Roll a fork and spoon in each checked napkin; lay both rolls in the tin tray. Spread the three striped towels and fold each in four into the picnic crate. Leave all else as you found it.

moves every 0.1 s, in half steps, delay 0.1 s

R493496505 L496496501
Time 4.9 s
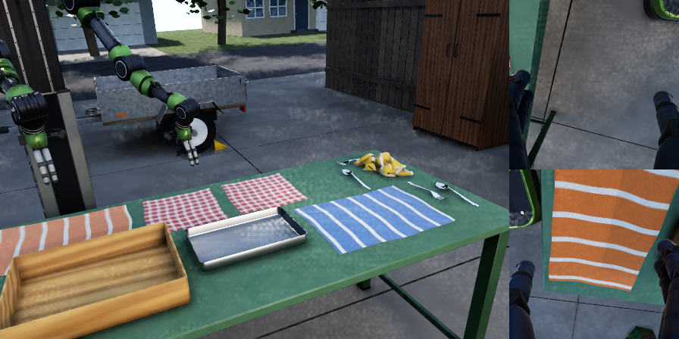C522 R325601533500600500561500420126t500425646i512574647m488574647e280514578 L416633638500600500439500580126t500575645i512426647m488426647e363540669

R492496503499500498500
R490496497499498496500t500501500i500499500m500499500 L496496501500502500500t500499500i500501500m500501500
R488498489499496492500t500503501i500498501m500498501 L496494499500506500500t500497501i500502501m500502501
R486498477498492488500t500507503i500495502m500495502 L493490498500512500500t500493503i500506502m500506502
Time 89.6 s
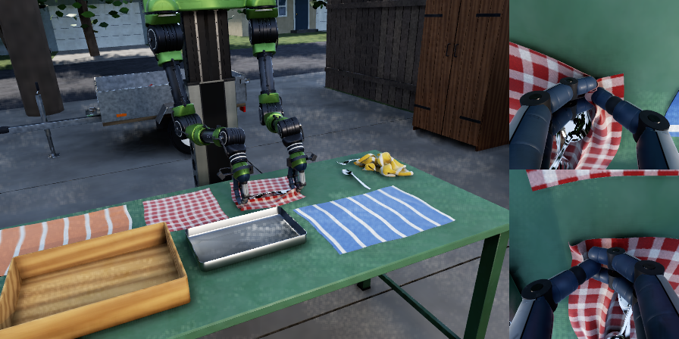C522 R478651566501600498462502593000t500498641i512503644m488503644e420603653 L530651586499600502538502407000t500505643i512494645m488493645e510602687

R498482507493500498500 L497480503490500495500
R498488505495500498500 L497484503
R499492503
Rt500506498i500494498m500494498
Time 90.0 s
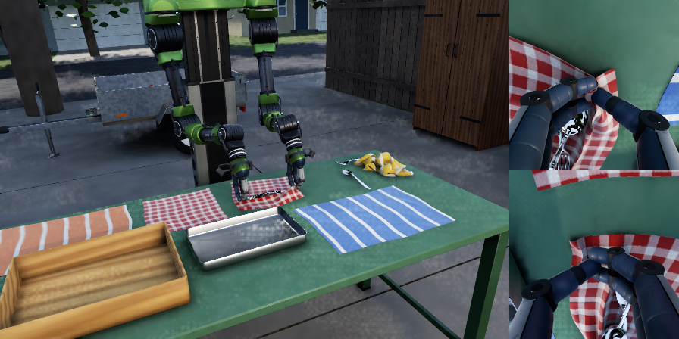C522 R478648567503600494462506592000t500498641i512503644m488503644e418603655 L530648587502600496538496407000t500505643i512494645m488493645e509603690

Rt500500501i500499500m500499500
Rt500494503i500504502m500504502
Rt500496502i500503501m500503501
R499498503501500502500t500496502
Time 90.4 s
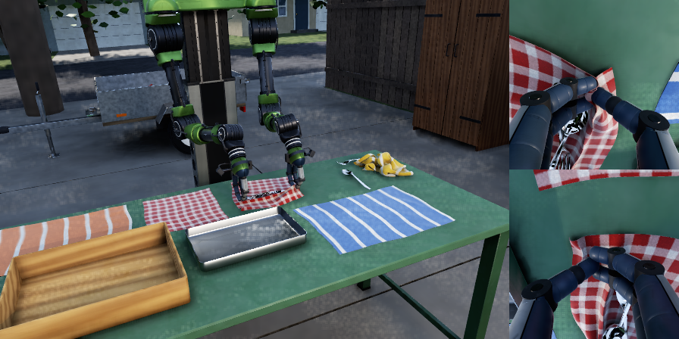C522 R478648567503600494462507592000t500496643i512504645m488504645e418603655 L530648587502600496538495407000t500505643i512494645m488493645e509603690

R498498501503500503500t500496502i500503501m500503501
R498498501505500502500t500491502i500508501m500508501
R499500498508500504500t500491501i500509501m500509501
R497502499508500504500t500492500i500508500m500508500
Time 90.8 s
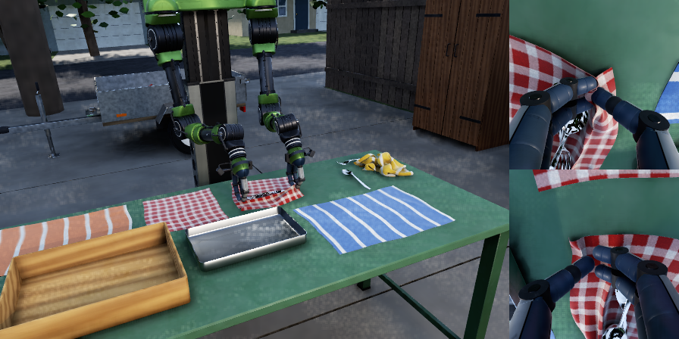C522 R478648567502600495462505592001t500490645i512509646m488509646e419603654 L530648587502600496538495407000t500505643i512494645m488493645e509603690

R497502499508500504500t500494500i500507500m500507500
R497500499507500502500t500494500i500506500m500506500
R497500499507500502500t500495500i500505500m500505500
R498502501t500495500i500504500m500505500
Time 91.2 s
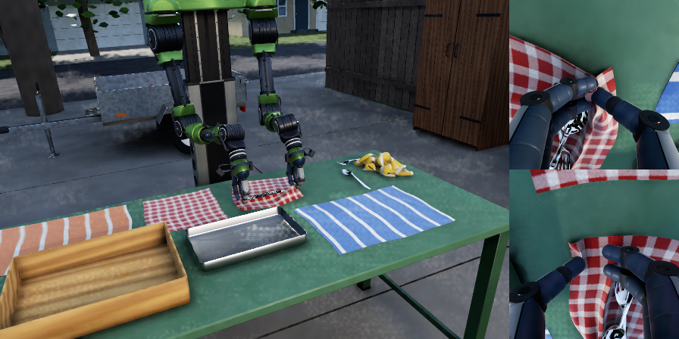C522 R478648566500600499462501593020t500481645i512518647m488518647e420602652 L530648587502600496538495407000t500505643i512494645m488493645e509603690

R498504501t500497500i500503500m500503500
R498504501503500501500t500498500m500502500
Rm500501500
R498506501i500501500
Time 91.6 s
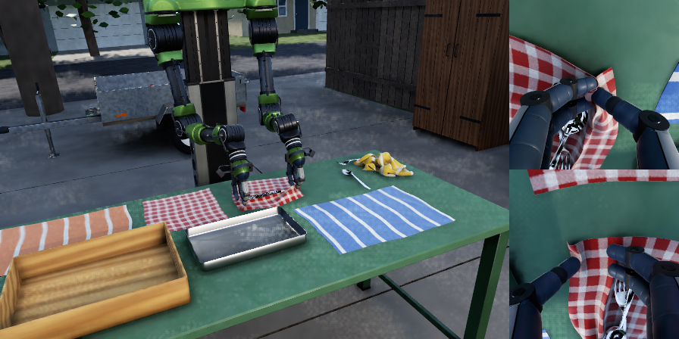C522 R478649566499600502462498593029t500476645i512522647m488522647e421602651 L530648587502600496538495407000t500505643i512494645m488493645e509603690

R501510502
R501516502
R501520502
R499522503
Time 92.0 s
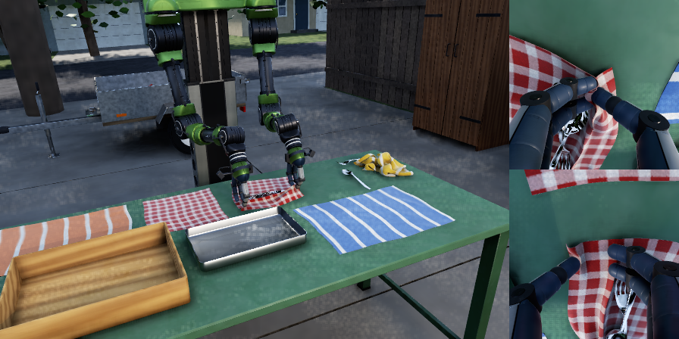C522 R478650566499600503462497593030t500476645i512523647m488523647e421602651 L530648587502600496538495407000t500505643i512494645m488493645e509603690

R499520503
R499514503
hold
hold
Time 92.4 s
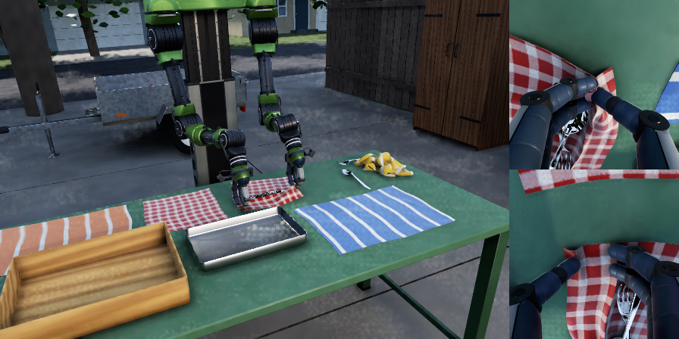C522 R478653566499600502462497593029t500477645i512523647m488523647e421602651 L530648587502600496538495407000t500505643i512494645m488493645e509603690

hold
R499504503503500501500t500501500i500498500m500498500
Rt500507498i500493498m500493498
Rt500513496i500489497m500489497
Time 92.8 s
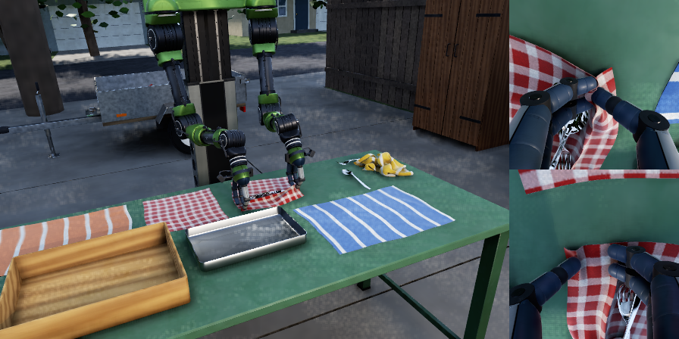C522 R478653566499600502462498593028t500477645i512522647m488522647e421602651 L530648587502600496538495407000t500505643i512494645m488493645e509603690

R499504503504500501500t500514495i500489496m500489496
Rt500510497i500491498m500491498
R498500501503500501500t500506499i500494499m500494499
Rt500504500i500495500m500495500
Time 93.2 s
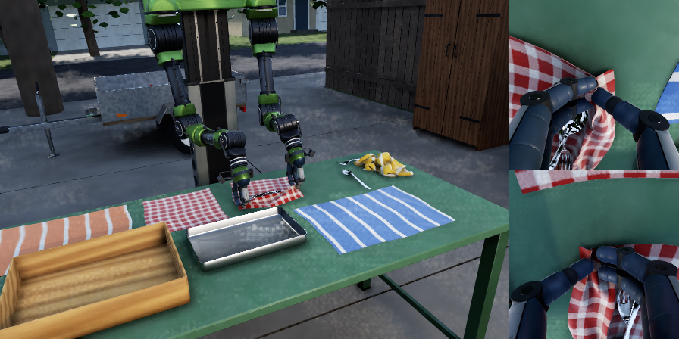C522 R478654566499600504462496592002t500492640i512510643m488510643e421602650 L530648587502600496538495407000t500505643i512494645m488493645e509603690

Rt500504499i500496499m500495499
Rt500504499i500496499
Rt500501501i500498500m500498500
Rt500498502i500500501m500500501
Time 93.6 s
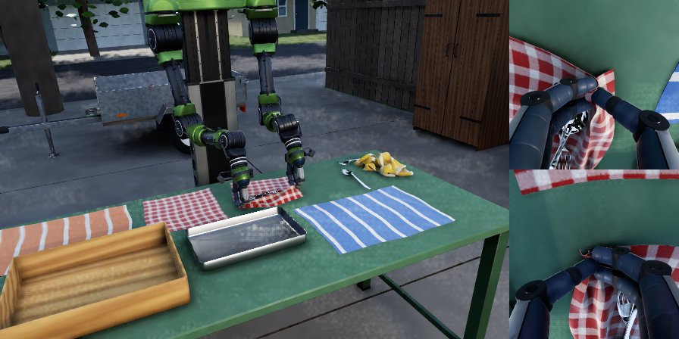C522 R478654566498600504462495592000t500495640i512507643m488507643e421602650 L530648587502600496538495407000t500505643i512494645m488493645e509603690

Rt500496503i500502502m500501502
Rm500502502
Rt500496502
Rt500497502i500502501m500502501
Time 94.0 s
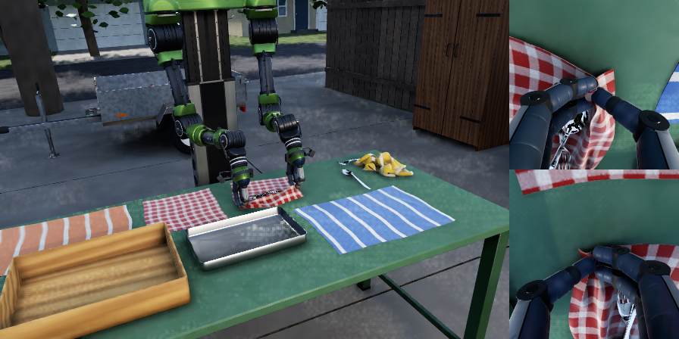C522 R478654566498600504462495592000t500493643i512508645m488507645e421602650 L530648587502600496538495407000t500505643i512494645m488493645e509603690

Rt500497502i500502501m500502501
Rt500497502
R499502503503500501500m500502501
Ri500501501
hold
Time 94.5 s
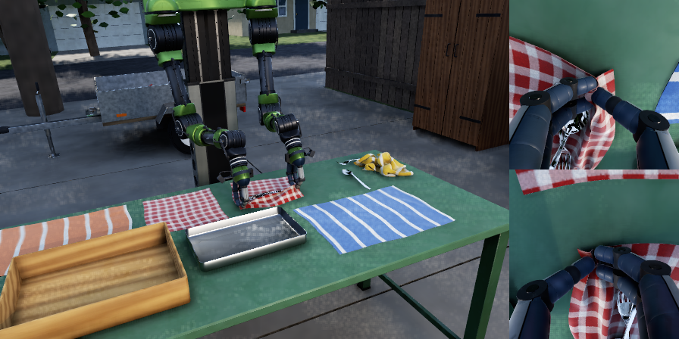C522 R478654566498600505462495592000t500492644i512509645m488509646e421601650 L530648587502600496538495407000t500505643i512494645m488493645e509603690

R499504503500500500500t500497502
hold
R499502503
hold
R499498503
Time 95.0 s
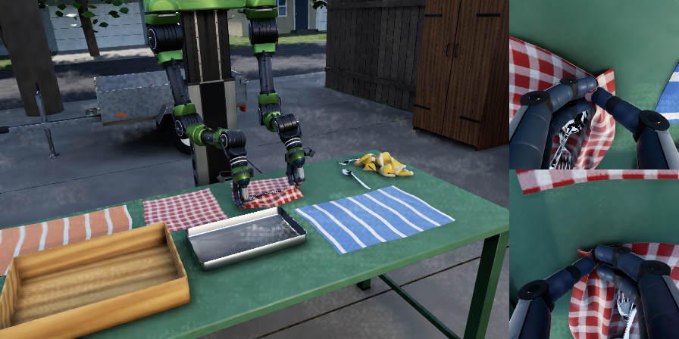C522 R478654566498600505462495592001t500492644i512510646m488510646e422601649 L530648587502600496538495407000t500505643i512494645m488493645e509603690

R499494503t500495501i500502500m500502500
R499490503t500492501i500505500m500505500
R501486502t500493501i500506501m500506501
R501484502t500494500i500506500m500506500
R501484502t500497500i500504500
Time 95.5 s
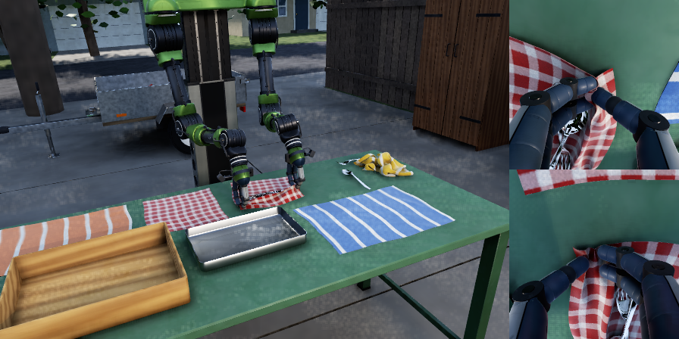C522 R478653566498600505462494592012t500485645i512513646m488514646e422601649 L530648587502600496538495407000t500505643i512494645m488493645e509603690

R499486503t500497500i500503500m500503500
R498490501500502500500
R498492501500506500500t500498500i500503500m500502500
R500492500500508500500t500498500i500502500m500502500
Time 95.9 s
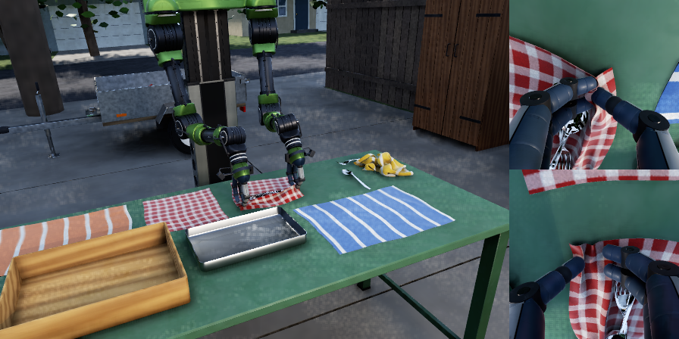C522 R478650566498600505462495593020t500481645i512517646m488518646e422601649 L530648587502600496538495407000t500505643i512494645m488493645e509603690

R501492502498512501500t500497500i500503500m500503500
R501492502498514501500t500498500
R501492502498518501500t500497500i500503500m500503500
R501492502498520501500
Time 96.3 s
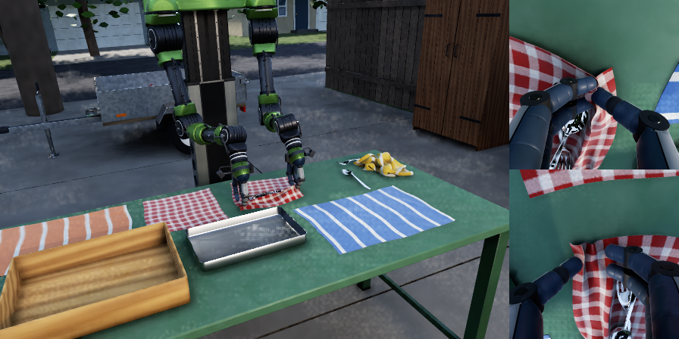C522 R478649566498600505468495595025t500478645i512520646m488520647e422601649 L530648587502600496538495407000t500505643i512494645m488493645e509603690

R503492501498524501500t500497500i500503500m500503500
R501494502498526501500i500502500
R503494501498530501500t500498500i500503500m500503500
R503494501498532501500
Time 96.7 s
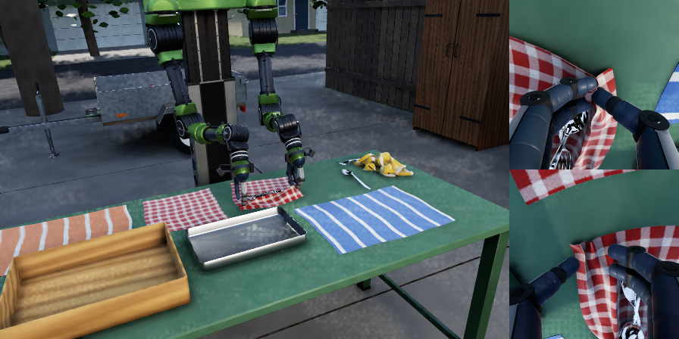C522 R478648566498600504480496598031t500475646i512523647m488523647e423601649 L530648587502600496538495407000t500505643i512494645m488493645e509603690

R503494501498534501500t500497500i500503500m500503500
R503496501497538499500
R503496501497540499500t500497500i500503500m500503500
R503496501498542501500t500498500
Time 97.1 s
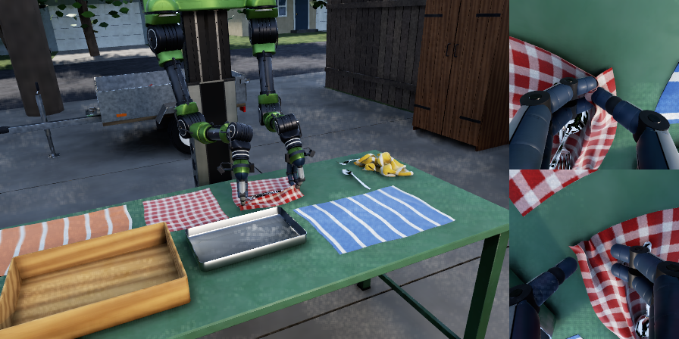C522 R479648566499600503499497600036t500473646i512526647m488526647e425600648 L530648587502600496538495407000t500505643i512494645m488493645e509603690

R503496501498544501500t500497500i500503500m500503500
R503496501498546501500
R503496501496548501500t500497500i500503500m500503500
R503496501496546501500
